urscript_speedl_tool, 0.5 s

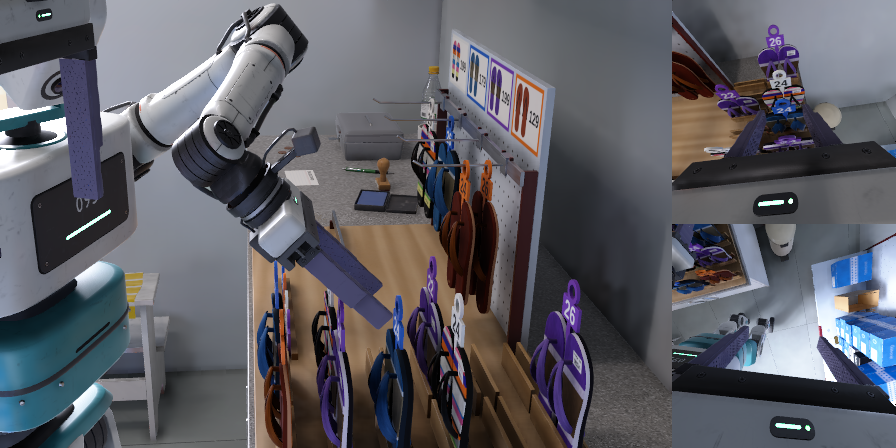R -231 228 612, 0 100 0, -28 0 -96, 128. L 49 429 868, 70 71 7, 9 0 -100, 68. Base. Camera 1572, 0 36 93, 100 -1 0

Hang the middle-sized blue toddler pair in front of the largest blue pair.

speedl(in_tool([0.000, 0.000, 0.000, 0.00, 0.00, 0.00]), a=5) # right
rq_move(0) # right
speedl(in_tool([-0.002, 0.000, 0.083, 0.00, 0.00, 0.00]), a=5) # left
rq_move(119) # left
set_base([0.000, 0.000, 0.000])
